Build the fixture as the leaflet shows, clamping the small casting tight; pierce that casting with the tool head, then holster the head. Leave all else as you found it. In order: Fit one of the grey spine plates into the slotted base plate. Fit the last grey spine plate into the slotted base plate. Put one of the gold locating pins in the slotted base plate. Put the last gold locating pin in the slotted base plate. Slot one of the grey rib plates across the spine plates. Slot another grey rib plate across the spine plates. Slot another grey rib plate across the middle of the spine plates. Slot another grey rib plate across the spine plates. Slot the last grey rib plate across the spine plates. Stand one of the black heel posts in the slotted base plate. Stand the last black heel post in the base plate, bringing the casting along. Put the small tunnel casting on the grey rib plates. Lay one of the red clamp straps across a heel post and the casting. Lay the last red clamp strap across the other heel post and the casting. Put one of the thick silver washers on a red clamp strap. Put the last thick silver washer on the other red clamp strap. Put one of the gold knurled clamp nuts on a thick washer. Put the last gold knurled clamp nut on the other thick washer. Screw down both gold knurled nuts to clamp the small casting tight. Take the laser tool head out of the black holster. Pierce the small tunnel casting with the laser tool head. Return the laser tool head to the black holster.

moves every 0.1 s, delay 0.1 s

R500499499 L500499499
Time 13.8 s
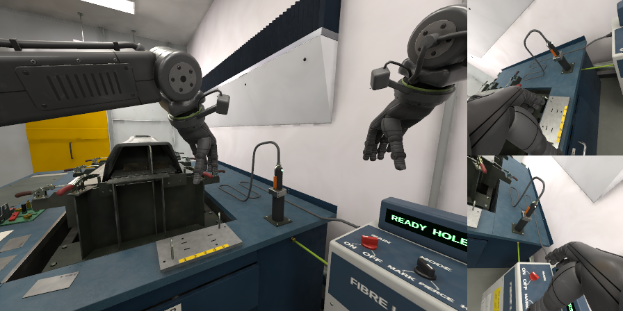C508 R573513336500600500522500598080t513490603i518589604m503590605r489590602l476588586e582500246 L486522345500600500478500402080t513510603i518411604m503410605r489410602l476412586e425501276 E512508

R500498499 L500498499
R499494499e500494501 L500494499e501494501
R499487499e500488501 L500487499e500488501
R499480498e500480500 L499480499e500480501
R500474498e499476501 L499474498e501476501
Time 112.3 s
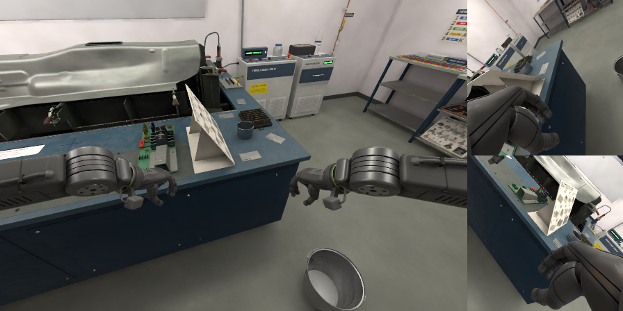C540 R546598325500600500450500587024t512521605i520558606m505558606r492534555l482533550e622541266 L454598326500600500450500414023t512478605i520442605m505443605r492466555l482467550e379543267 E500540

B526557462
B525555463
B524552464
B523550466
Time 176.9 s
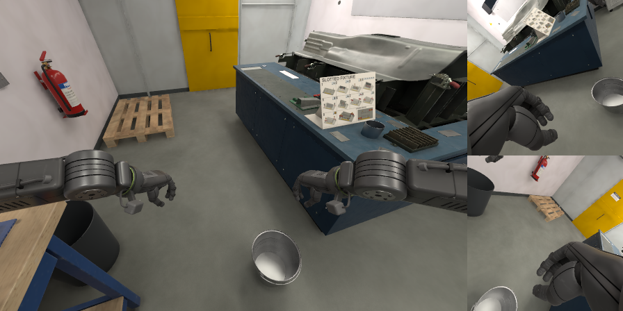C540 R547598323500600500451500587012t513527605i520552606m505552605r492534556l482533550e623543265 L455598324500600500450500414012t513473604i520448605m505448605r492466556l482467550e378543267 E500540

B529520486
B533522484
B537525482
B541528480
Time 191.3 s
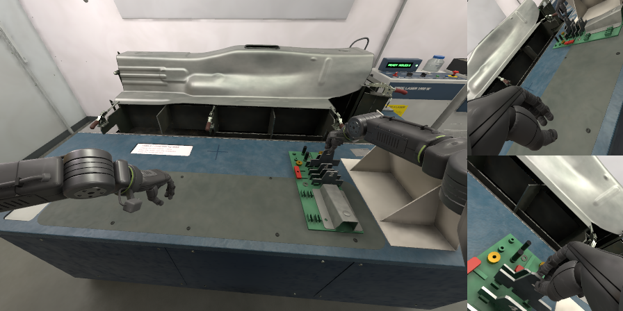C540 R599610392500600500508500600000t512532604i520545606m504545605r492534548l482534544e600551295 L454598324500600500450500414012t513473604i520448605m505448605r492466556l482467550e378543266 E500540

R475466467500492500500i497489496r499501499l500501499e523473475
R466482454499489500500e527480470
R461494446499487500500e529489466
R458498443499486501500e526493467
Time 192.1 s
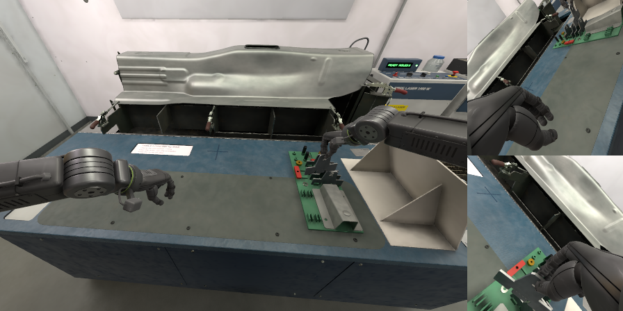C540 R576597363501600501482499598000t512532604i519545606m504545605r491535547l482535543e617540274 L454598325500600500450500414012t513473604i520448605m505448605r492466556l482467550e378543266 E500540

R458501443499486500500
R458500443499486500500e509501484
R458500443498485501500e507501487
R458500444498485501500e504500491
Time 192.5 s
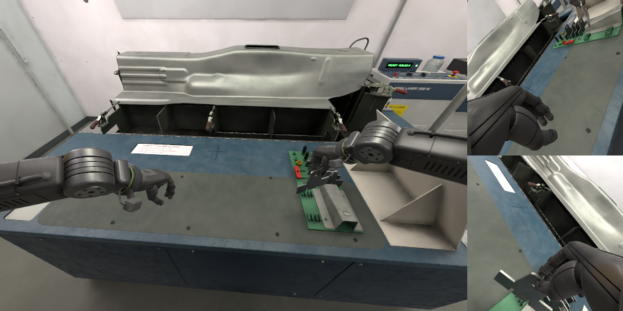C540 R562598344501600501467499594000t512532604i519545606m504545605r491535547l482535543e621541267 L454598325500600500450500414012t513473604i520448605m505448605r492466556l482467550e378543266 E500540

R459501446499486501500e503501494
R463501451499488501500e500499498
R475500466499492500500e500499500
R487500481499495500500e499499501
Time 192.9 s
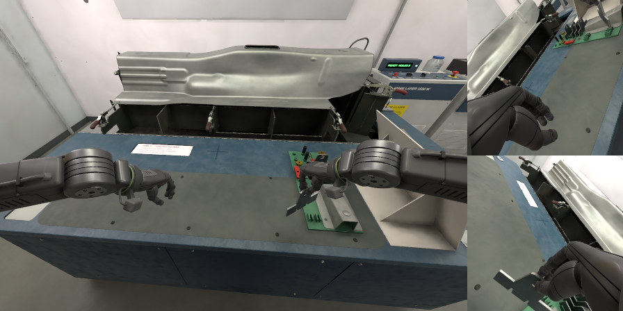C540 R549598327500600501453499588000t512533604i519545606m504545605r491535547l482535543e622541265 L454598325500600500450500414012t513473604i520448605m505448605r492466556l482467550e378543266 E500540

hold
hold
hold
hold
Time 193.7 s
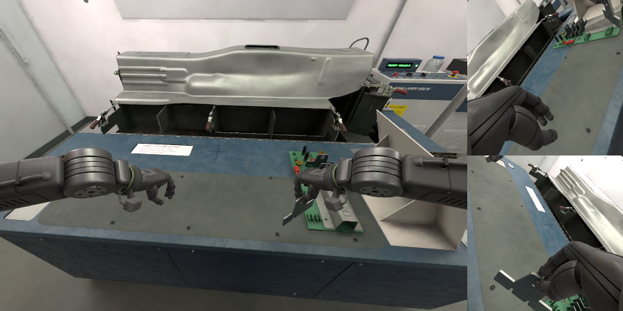C540 R547598324500600500450500587000t512533604i519545606m504545605r491535547l482535543e622541265 L454598325500600500450500414012t513473604i520448605m505448605r492466556l482467550e378543266 E500540

hold
hold
hold
B501494501
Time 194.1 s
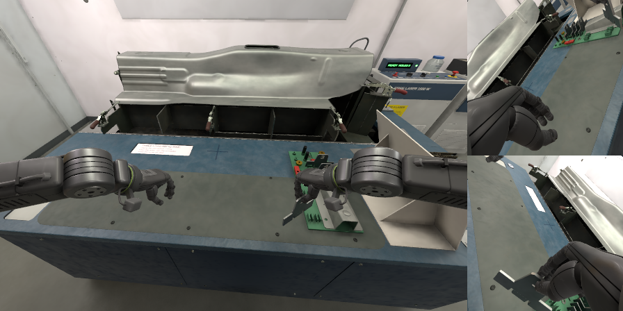C540 R547598324500600500450500587000t512532604i519545606m504545605r491536547l482535543e622541265 L454598325500600500450500414012t513473604i520448605m505448605r492466556l482467550e378543266 E500540

B501483504
B502471507
B503461509
B504451510
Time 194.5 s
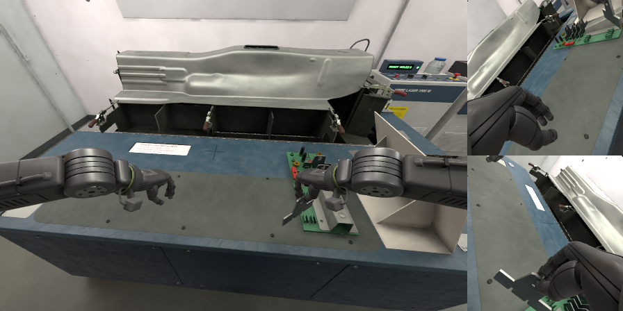C540 R547598324501600500450500587000t512532604i519545606m504545605r491536547l482535543e622541265 L455598325500600500450500414012t513473604i520448605m505448605r492466556l482467550e377543267 E500540

B504443512
L500499499 B504438513
B505436514
B505435515
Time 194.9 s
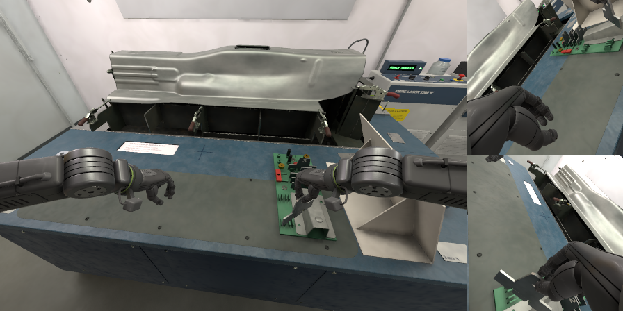C540 R547598324500600500450500587000t512532604i519545606m504545605r491536547l482535543e622541266 L454598325500600500450500414012t513473604i520448605m505448605r492466556l482467550e378543266 E500540

B505437514
B504441513
B504447512
B504455510
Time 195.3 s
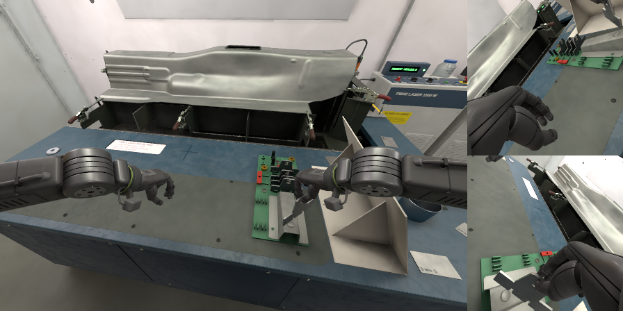C540 R546598324500600500450500587000t512532604i519545606m504545605r491536547l482535543e621541265 L453598325500600500450500414012t513473604i520448605m505448605r492466556l482467550e377543266 E500540

B503465507
B501477505
B500489503
hold
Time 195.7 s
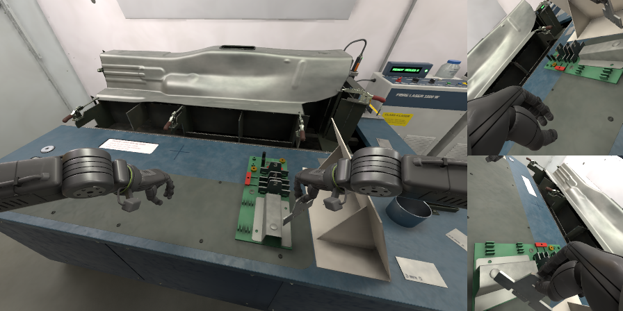C540 R546598324500600500450500587000t512532604i519545606m504545605r491536547l482535543e620541266 L453598325500600500450500414012t513473604i520448605m505448605r492466556l482467550e376543265 E500540

hold
hold
hold
hold
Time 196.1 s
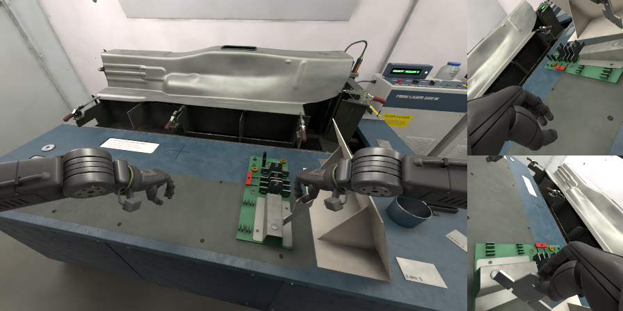C540 R547598324500600500450500587000t512532604i519545606m504545605r491536547l482535543e622541265 L454598325500600500450500414012t513473604i520448605m505448605r492466556l482467550e378543266 E500540

hold
hold
L517501506500498500500
Rt501517494i498489495m501493497 L535503514500496500500
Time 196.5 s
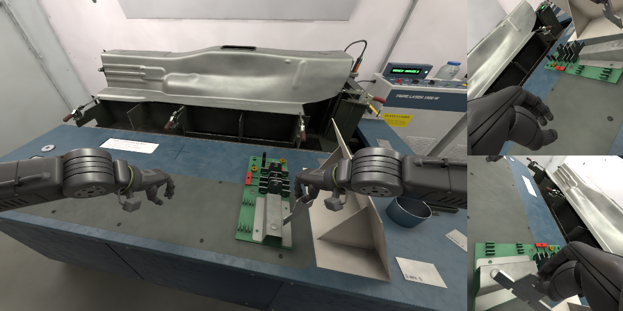C540 R547598324500600500450500587000t512532604i519545606m504545605r491536547l482535543e622541266 L455598325500600500450500413012t513473604i520448605m505448605r492466556l482467550e379543268 E500540

L552505521500494500500
L558505524500494500500e548485561
L561505524501494499500e554487558
L562505523501493499500
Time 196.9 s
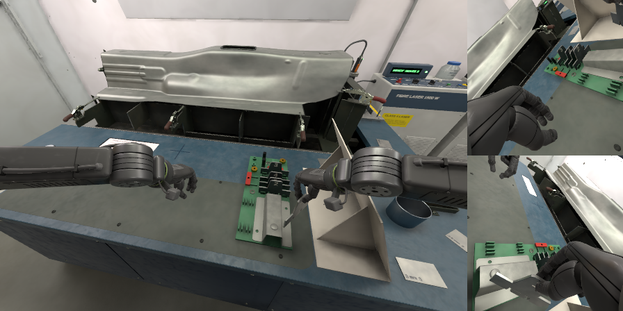C540 R546598324500600500450500587000t511532605i518543605m506546606r491536547l482535543e622541265 L473600333499600499456499410012t513473604i520448605m505448605r492466556l482467550e393537287 E500540

Rt503518493i499491496m498492496 L562505523501493499500
L562505524501493499500
L561505525501493499500
L561505525501493499500e566506531
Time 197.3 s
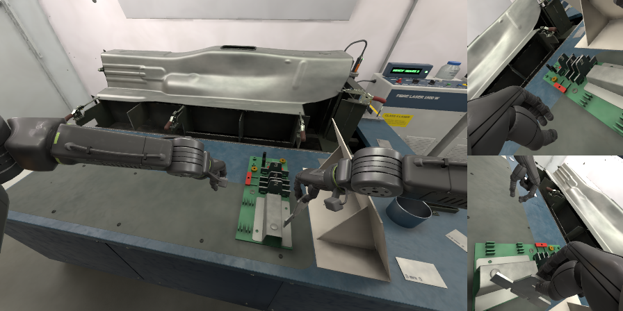C540 R546598324500600500450500587000t511532605i519543605m505546606r491536547l482535543e622541265 L494602341500600499464499407012t513473604i520448605m505448605r492466556l482467550e414537303 E500540

L561505524501493500500e566505525
L561505524501493500500e567508520
Rt504518492m500492495 L561505524502493499500e567511515
L561505525502493499500e568515510
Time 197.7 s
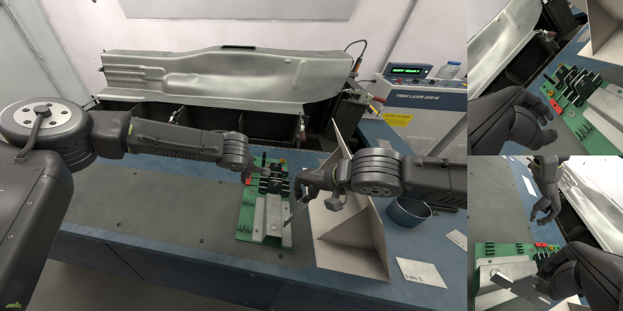C540 R546598324500600500450500587000t511532605i519543605m505546605r491536547l482535543e622541265 L515604350499600499471499404012t513473604i520448605m505448605r492466556l482467550e437539310 E500540

L561505525502493499500
L558506523501494499500e564529501
L547509519501495499500e552534498
L534512513501496499500e541534497
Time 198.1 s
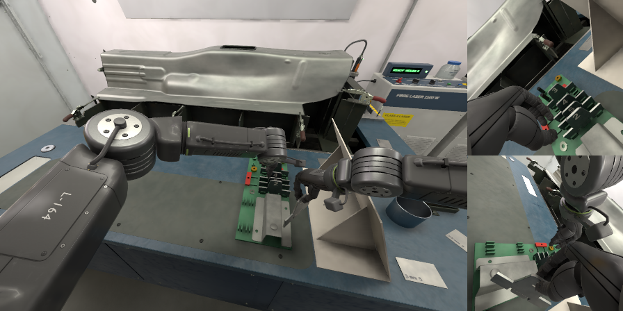C540 R546598324500600500450500587000t511532604i519544605m505546605r491536547l482535543e621541265 L535607358499600499478499402012t513473604i520448605m505448605r492466556l482467550e459547311 E500540

L518510507e523524497
Rt505518493 L507506503
hold
hold
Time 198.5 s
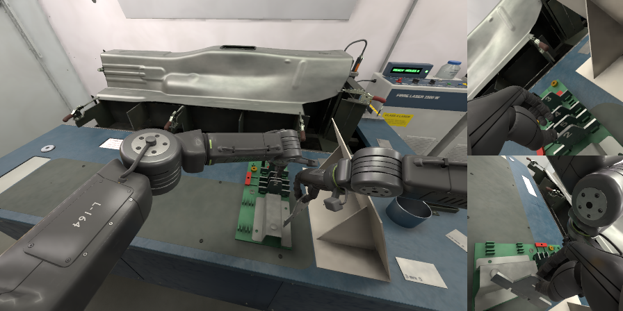C540 R546598324500600500450500587000t512532604i520544605m505546605r491536547l482535543e621541265 L540610360500600499481499402012t513473604i520448605m505448605r492466556l482467550e464553310 E500540

L499499499
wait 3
L498499500
hold
hold
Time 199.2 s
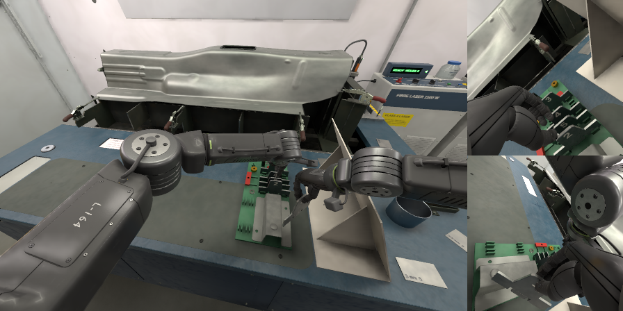C540 R546598324500600500450500587000t512532604i520544605m505546605r491536547l482535543e621541265 L540610361500600500481500402012t513473604i520448605m505448605r492466556l482467550e464553310 E500540

hold
L499510499
L499520499e502522499
L500526499500499500500e504530498
L500526498e503533497
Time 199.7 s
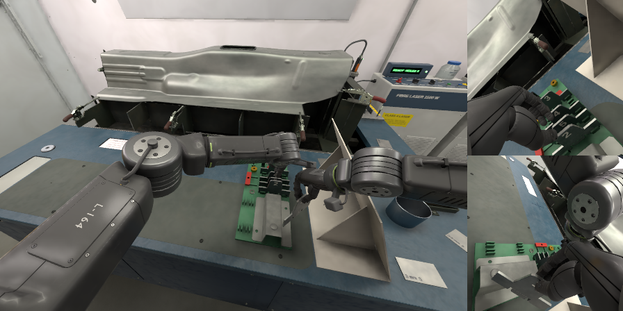C540 R546598324500600500450500587000t512532604i520544605m505546605r491536547l482535543e621541265 L540612361500600500481500402012t513473604i520448605m505448605r492466556l482467550e464556310 E500540

L500525498e503530496
L499521498e502526496
L499514499502500500500e502518497
L499507499
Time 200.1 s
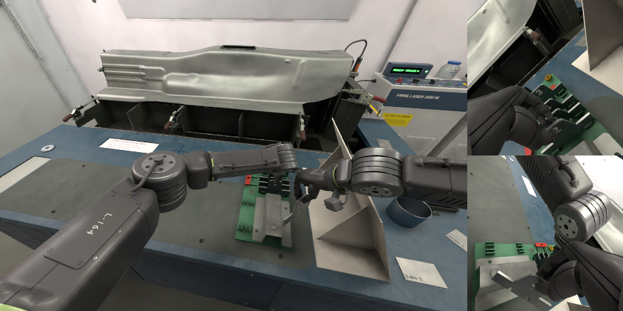C540 R546598324500600500450500587000t512532604i520544606m505546605r491536547l482535543e621541265 L540622361500600499481499402012t513473604i520448605m505448605r492466556l482467550e465567309 E500540

hold
hold
hold
Lt500495500i500505500m500504500
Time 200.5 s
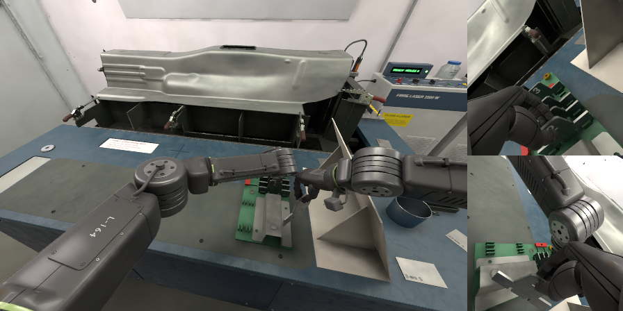C540 R546598324500600500450500587000t512532604i520544606m505546605r491536547l482535543e621541265 L540623361500600500481500402012t513473604i520448605m505448605r492466556l482467550e465568309 E500540

hold
Lt500495500i500505500m500505500
Lt500496500i500505500m500505500
Li500506500m500505500
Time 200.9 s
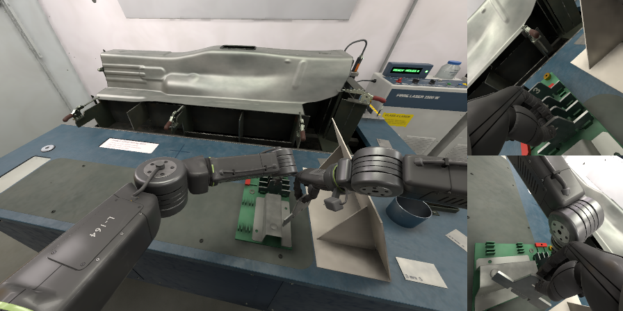C540 R546598324500600500450500587000t512532604i520544606m505546605r491536547l482535543e621541265 L540623361500600500481500402003t513469605i520453606m505453605r492466556l482467550e465568309 E500540

Lt500499500i500502500m500501500
Lt501492497i499504498m500502498r500500499l500500499
Lt502484494i498506497m500504497r500500497l501500498
Lt502479491i498507496m500507496
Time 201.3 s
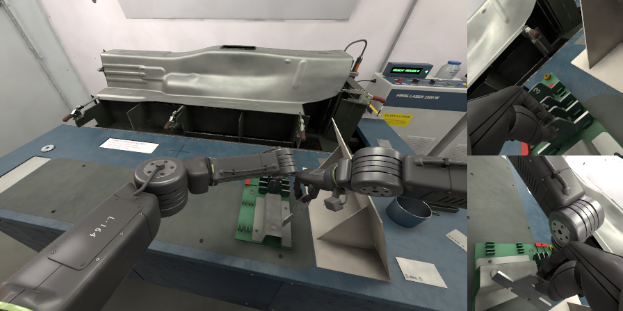C540 R546598324500600500450500587000t512532604i520544606m505546605r491536547l482535543e621541265 L540623361500600500481500402001t513469605i520456606m505455604r492466555l482467549e465568309 E500540

Lt502480492l501500498
Rt506518493i498491496 Lt502480492i498510495m499508497r500500498l501500498
Lr500500498
Lr500500498l500500498
